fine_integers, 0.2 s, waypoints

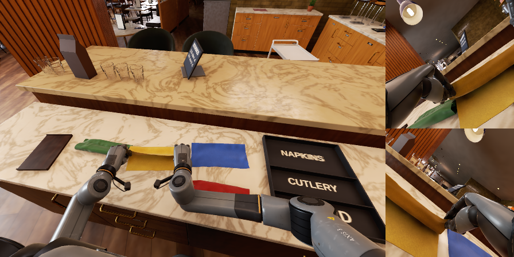R 517 152 66, 59 14 -80, 78 17 60, 0, tips 15 41 124, 24 53 125, 6 49 125, -13 48 121. L 466 382 62, 60 11 -79, -78 -13 -61, 0, tips 13 -49 122, 23 -45 123, 6 -57 127, -12 -44 119. Base. Head 12 46. Camera 129 16 644, 68 14 -72, 20 -98 0
51697,15183,6637,16650,20681,7041,0,1534,4071,12385,2397,5278,12537,560,4948,12515,-1262,4770,12090,46588,38198,6166,-19685,16691,-5498,0,1290,-4895,12164,2328,-4468,12276,560,-5715,12747,-1229,-4359,11926,0,0,0,2008,7992

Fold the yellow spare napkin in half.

50560,14952,5075,16363,20326,7492,0,2132,7099,10968,2198,3484,11732,560,3939,11983,-1271,4764,12092,45541,38033,4546,-19430,16210,-5788,46,2039,-7232,10982,2255,-3196,11607,560,-4213,11980,-1260,-4349,11924,-1,-1,1,2015,7992
